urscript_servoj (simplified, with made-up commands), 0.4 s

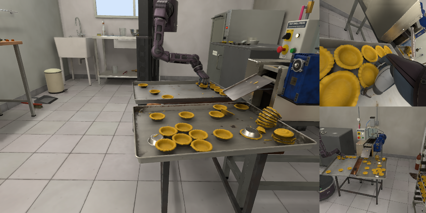R joints -4 22 -17 97 -9 -63 55, 418 -233 21, 0 0 -100, 88 -47 0, 42, tips 12 3 104, 12 76 106, 5 38 54, -9 35 48, -18 34 44. Torso joints 608. Base. Camera 561 -1525 359, -32 87 -37, 94 35 2
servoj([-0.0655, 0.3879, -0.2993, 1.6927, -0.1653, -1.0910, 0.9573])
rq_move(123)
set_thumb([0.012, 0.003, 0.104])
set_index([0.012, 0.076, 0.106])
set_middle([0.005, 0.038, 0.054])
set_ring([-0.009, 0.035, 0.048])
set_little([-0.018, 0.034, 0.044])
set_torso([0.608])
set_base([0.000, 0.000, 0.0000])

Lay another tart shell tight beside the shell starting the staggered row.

servoj([-0.0632, 0.3852, -0.3002, 1.6842, -0.1679, -1.0856, 0.9584])
rq_move(130)
set_thumb([0.012, 0.002, 0.104])
set_index([0.012, 0.075, 0.106])
